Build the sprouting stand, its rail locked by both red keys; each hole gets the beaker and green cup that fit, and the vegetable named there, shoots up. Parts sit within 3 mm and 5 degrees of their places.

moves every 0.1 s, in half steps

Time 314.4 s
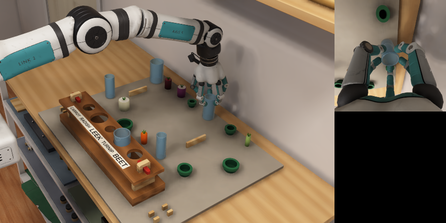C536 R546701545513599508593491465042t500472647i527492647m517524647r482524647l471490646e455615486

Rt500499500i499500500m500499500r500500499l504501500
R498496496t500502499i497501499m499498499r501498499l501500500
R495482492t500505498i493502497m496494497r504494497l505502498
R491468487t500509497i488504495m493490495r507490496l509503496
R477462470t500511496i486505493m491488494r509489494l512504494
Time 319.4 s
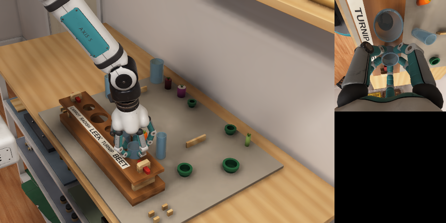C536 R486693467510599507594493466039t500473646i525492647m516522646r483523646l473491646e417552447

Rt500499500i501500500m500501500r500501500l499500500
Rr500501500
Rt500499500m500501500r500501500
Rt500499500i501500500m501501500r500501500l499500500
Rt500497500i503499500m502502500r498502500l497499500
Rt500493500i509497500m504505500r496506500l493497500
Ri507497500r497505500
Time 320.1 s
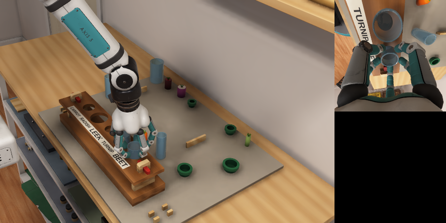C536 R486694468510599507594493466047t500468647i529491647m518525647r481526647l469490646e418552448

Rt500496500r498503500l496499500
R498498498l499500500
R498486498l501501500
R498470498
R509456511500502502500
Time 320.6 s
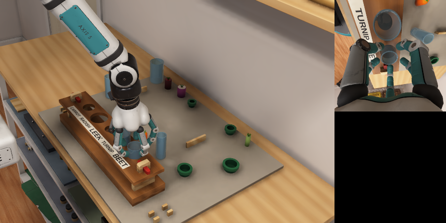C536 R486691468510599507594493466055t500464647i534489647m520529647r479529647l465489646e415551447

R525450529498506504500
R548472557495512509500
R569508579493518513500
R571532581493518513500
R560538568495514509500
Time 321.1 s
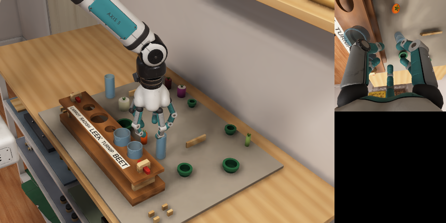C536 R500688484502600502589499455055t500464647i534489647m521529647r479529647l466489646e426558456

R535534543496508504500
R514528517
R502516502
hold
hold
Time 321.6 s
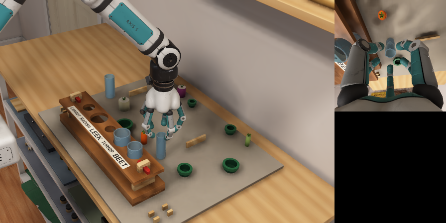C536 R505694490500600500587500452055t500464647i534489647m521529647r479529647l466489646e434564460

hold
R500508500t500503500i497501500m498497500r502498500l502501501
R500518500t500505500i494502500m497495500r503496500l504501501
R500524498t500505500r503496500l504501500
R500522498t500505500i494502500m497495500r503496500l506502500
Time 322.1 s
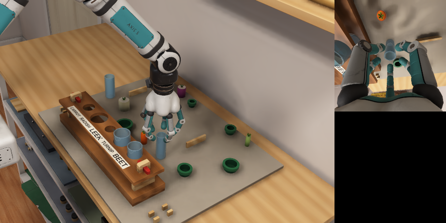C536 R505698490500600500588500452047t500468647i530490647m518525647r481526647l469490647e436566461

R498516498t500505500i494502500m497495500r503496500l506502500
R498512498t500505500i494502500m497495500r503496500
R498506498t500505500i494502500m496495500r503496500l506502500
R500502498t500505500i494502500m496495500r503496500l506502500
Rt500505500i494502500m496495500r503496500l506502500
